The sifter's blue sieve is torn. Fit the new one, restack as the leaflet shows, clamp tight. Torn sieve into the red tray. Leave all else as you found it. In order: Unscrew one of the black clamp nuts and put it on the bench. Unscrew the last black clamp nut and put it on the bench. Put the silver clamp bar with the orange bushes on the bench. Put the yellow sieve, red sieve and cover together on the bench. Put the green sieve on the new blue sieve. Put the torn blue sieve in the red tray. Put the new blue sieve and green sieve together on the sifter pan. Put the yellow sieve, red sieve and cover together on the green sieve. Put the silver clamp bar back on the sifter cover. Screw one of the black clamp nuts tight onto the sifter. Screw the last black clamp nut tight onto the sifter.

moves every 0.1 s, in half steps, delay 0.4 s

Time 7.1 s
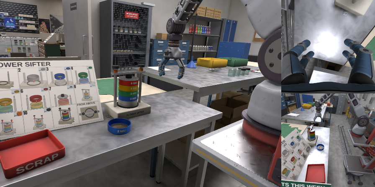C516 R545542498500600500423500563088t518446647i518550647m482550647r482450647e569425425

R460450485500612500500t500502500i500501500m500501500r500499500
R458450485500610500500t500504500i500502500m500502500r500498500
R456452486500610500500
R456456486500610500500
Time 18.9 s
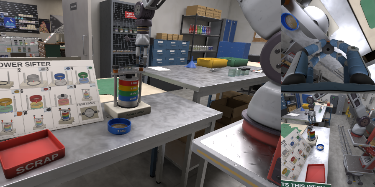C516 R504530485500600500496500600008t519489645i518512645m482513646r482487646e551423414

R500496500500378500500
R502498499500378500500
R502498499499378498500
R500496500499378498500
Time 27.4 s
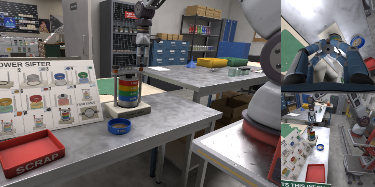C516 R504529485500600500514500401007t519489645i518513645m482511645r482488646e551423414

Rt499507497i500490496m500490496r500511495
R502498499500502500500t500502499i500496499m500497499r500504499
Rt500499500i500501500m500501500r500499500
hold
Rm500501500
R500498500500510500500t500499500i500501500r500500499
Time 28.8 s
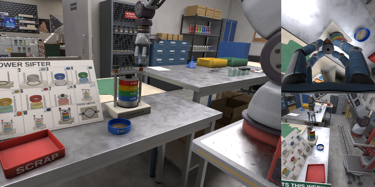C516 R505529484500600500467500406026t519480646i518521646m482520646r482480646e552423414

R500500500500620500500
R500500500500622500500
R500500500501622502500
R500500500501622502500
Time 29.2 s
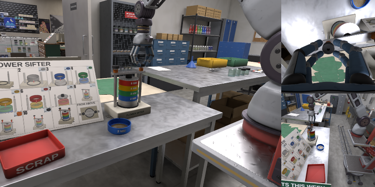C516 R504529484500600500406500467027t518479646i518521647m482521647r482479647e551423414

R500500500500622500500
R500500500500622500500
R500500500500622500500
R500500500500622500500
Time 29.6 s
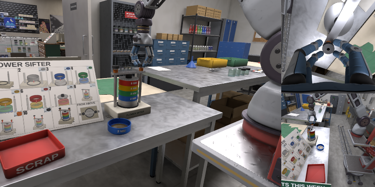C516 R504529484500600500415500553026t518479647i518521647m482521647r482479647e551423414

R500502500500620500500
R500500500501620502500
R500500500501622502500
R500498500500622500500
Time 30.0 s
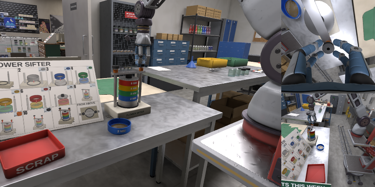C516 R504529484500600500478500597026t518479647i518521647m482521647r482479647e551423414

R500500500500622500500
R500500500500622500500
R500500500500622500500
R500500500500622500500
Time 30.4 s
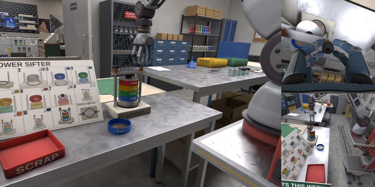C516 R504529484500600500570500571026t518479647i518521647m482521647r482479647e552423414

R500500500500622500500
R500500500500612500500
R500500500500572500500
hold
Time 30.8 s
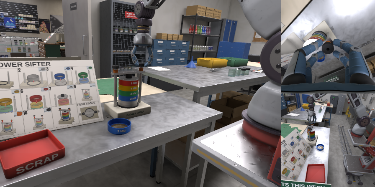C516 R504529484500600500599500489026t518479647i518521647m482521647r482479647e551423414

R500500500500504500500
hold
Rt500503500i500498500m500498500r500502500
Rt500506500i500495500m500495500r500506500
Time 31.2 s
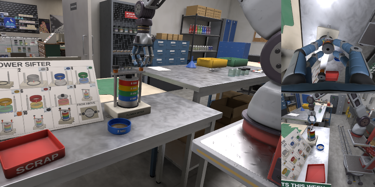C516 R504529484500600500572500431026t518479647i518521647m482521647r482479647e552423414

Ri500495500m500495500
Rt500506500i500495500m500495500r500506500
R500500500500490500500i500495500m500495500r500505500
R500500500500450500500t500504498i500495498m500495498r500506498
R500500500500406500500t500508496i500490495m500489495r500512494
R500500500500384500500t500510495i500486493m500485493r500516492
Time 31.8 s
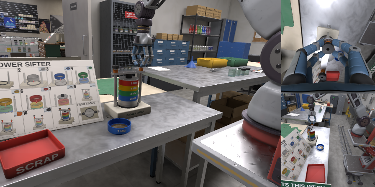C516 R504529484500600500572500431018t518484647i518517647m482517647r482483647e552423414

R500498500500378500500
R500498500500378500500
R500498500500378500500t499509496
R500496500500378500500
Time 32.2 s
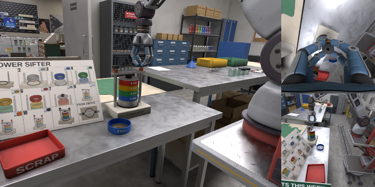C516 R504529485500600500592500460010t519487646i518513646m482514646r482486647e551423414

R500496500500378500500
R502498499500378500500
R502498499500378500500
R502496499500378500500
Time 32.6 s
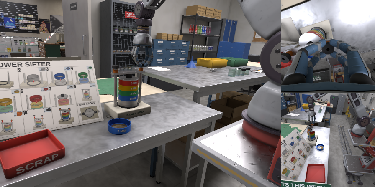C516 R504529485500600500593500536008t519488646i518512645m482513645r482487646e551423414

R500496500500378500500
R500498500500378500500
R502498499500378500500
R502496499500378500500
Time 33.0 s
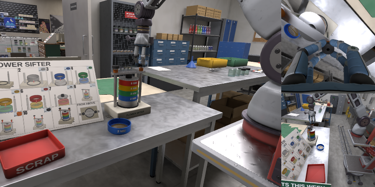C516 R504529485500600500519500598008t519488645i518512645m482513645r482488645e551423414

R500496500500378500500
R500498500500378500500
R500498500500378500500
R500496500500378500500
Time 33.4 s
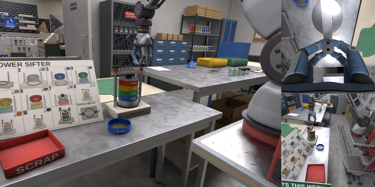C516 R504529484500600500435500576008t519489645i518512645m482513645r482488645e551423414

R500496500500378500500
R500498500500378500500
R500498500500378500500
R500496500502378499500
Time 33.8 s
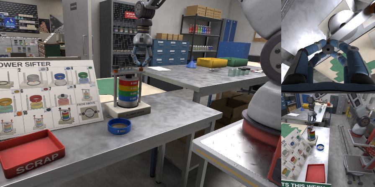C516 R504529484500600500400500497008t519489645i518512645m482513645r482488645e552423414

R500496500502378499500
R500496500500378500500
R500498500500386500500
R500498500500428500500
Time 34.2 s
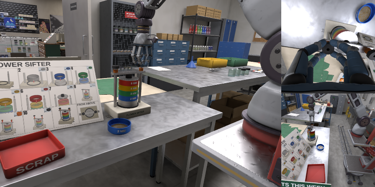C516 R504529484500600499440499420008t519489645i518512645m482513645r482488645e552423414

R500496500500472500500
hold
hold
hold
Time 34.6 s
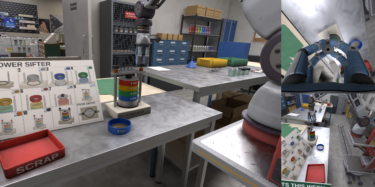C516 R504529485500600500523500403007t519489645i518512645m482513645r482488645e551423414

Rt499504498i500493497m500492496r500508496
R500498500500502500500t499496500i500502500m500501499r500499499
Rt499491501i500508502m500507501r500492501
Rt500491501i500509502m500508501r500492501
R500498500500508500500t500493501i500509501m500507501r500492501
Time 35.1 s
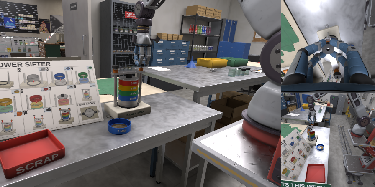C516 R504529485500600500535500406008t519489645i518512645m482513645r482488645e551423414

R501500498500546500500t500498501i500504501m500503501r500496501
R501500498500586500500i500501500r500499500
R500500500500608500500t500501500
R500502500500612500500r500501500
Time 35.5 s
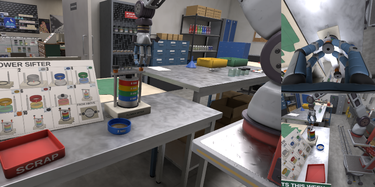C516 R504528485500600500534500406024t518480646i518519647m482519646r482481646e552423414

R500500500500612500500
R500500500500612500500
R500500500500610500500
R500500500500610500500
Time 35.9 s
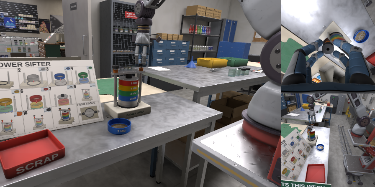C516 R504528484500600500472500404027t518479647i518522647m482521647r482479646e552423414

R500500500500612500500
R500500500498612501500
R500500500498612501500
R500500500500612500500
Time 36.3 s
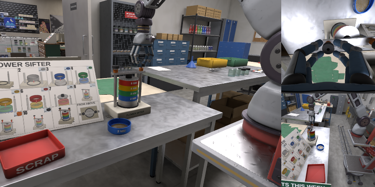C516 R504528484500600500411500455027t518479647i518522647m482521647r482479647e552423414

R500500500500612500500
R500500500500612500500
R500500500500612500500
R500500500500610500500
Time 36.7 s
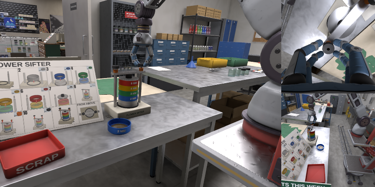C516 R504528484500600500406500535027t518479647i518522647m482521647r482479647e552423414

R500500500500610500500
R500500500500612500500
R500500500500612500500
R500500500500612500500
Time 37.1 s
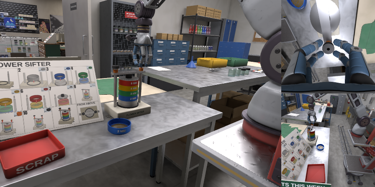C516 R504528484500600500462500593027t518479647i518522647m482521647r482479647e552423414

R500500500502612499500
R500500500502612499500
R500500500500610500500
R500500500500604500500
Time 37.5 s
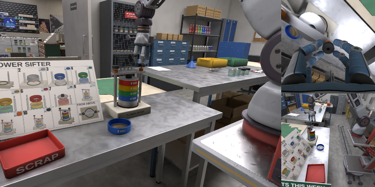C516 R504528484500600500532500595027t518479647i518522647m482521647r482479647e552423414

R500500500500566500500
R500500500500524500500
hold
R500500500500500500500
